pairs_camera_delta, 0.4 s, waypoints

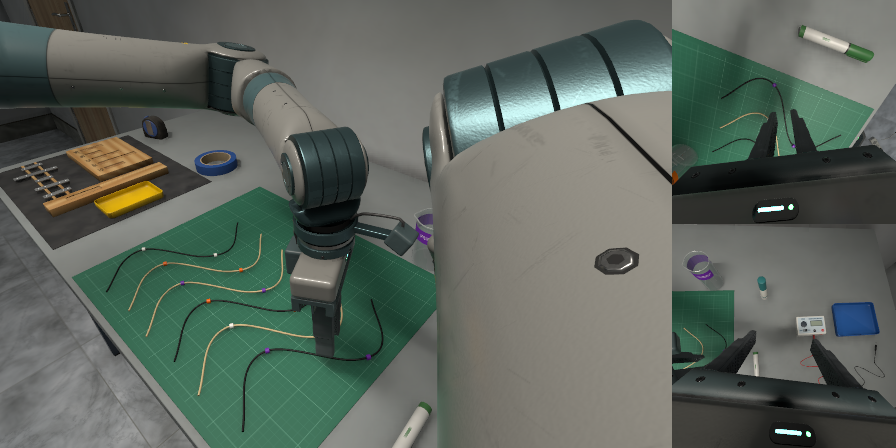R 177 112 327, 40 53 75, 61 46 -65, 102. L -11 155 515, 0 81 58, -21 57 -80, 25. Camera 476, 0 -81 -58

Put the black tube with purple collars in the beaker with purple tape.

R: position x=+0 y=+0 z=+0 | L: position x=+0 y=+29 z=+21 rotation rx=-0.1 ry=+0.1 rz=+0.0
